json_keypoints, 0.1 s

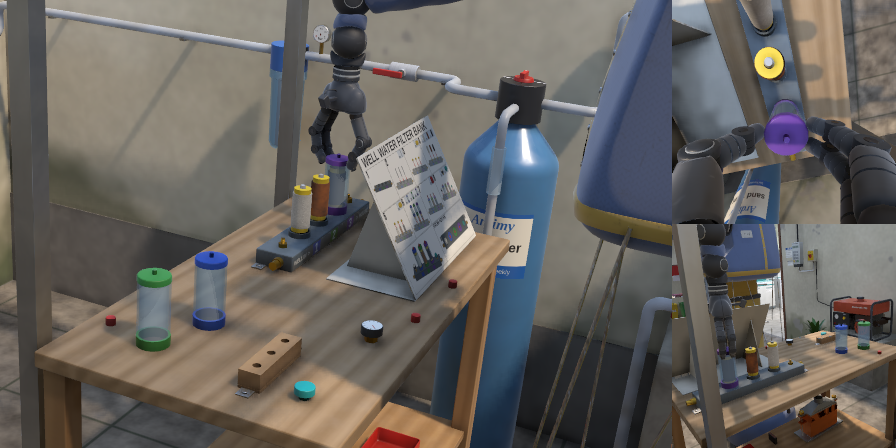R 798 -538 166, -1 0 -100, 96 -28 -1, 52, tips 0 -36 177, 15 38 178, -15 38 179. Base. Camera -21 1427 798, 36 -87 -35, -91 -41 8
{"arm": {"points": [798.7, -538.0, 286.3, 763.6, -527.8, 166.5, 832.5, -548.2, 166.1], "thumb": [0.0, -36.4, 177.0], "index": [15.2, 37.7, 177.7], "middle": [-15.2, 38.3, 178.5]}, "base": [0.0, 0.0, 0.000]}

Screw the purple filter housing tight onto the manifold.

{"arm": {"points": [798.9, -536.7, 304.3, 761.9, -525.7, 184.6, 834.4, -547.6, 184.1], "thumb": [0.0, -37.8, 176.8], "index": [15.2, 39.6, 177.7], "middle": [-15.2, 40.2, 178.4]}}
